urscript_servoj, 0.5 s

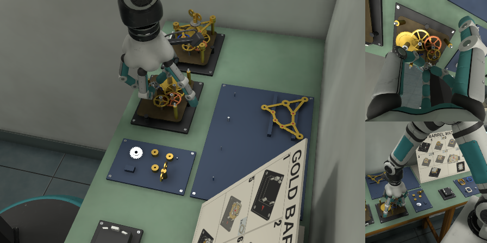R joints 0 31 120 0 29 156, 504 2 74, 0 0 -100, -91 -41 0, 20, tips 0 -18 132, 94 -30 143, 11 14 132, -11 15 132, -94 -31 143. Torso joints 768. Base. Camera 421 -609 711, 14 61 -78, 95 -30 -6
servoj([-0.0035, 0.5397, 2.1004, -0.0016, 0.5042, 2.7228])
rq_move(223)
set_thumb([0.000, -0.018, 0.132])
set_index([0.094, -0.030, 0.143])
set_middle([0.011, 0.014, 0.132])
set_ring([-0.011, 0.015, 0.132])
set_little([-0.094, -0.031, 0.143])
set_torso([0.768])
set_base([0.000, 0.000, 0.0000])

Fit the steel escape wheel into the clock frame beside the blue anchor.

servoj([-0.0032, 0.5915, 2.0898, -0.0019, 0.4631, 2.7229])
rq_move(228)
set_thumb([0.000, -0.016, 0.131])
set_index([0.093, -0.030, 0.143])
set_middle([0.010, 0.014, 0.132])
set_ring([-0.010, 0.013, 0.132])
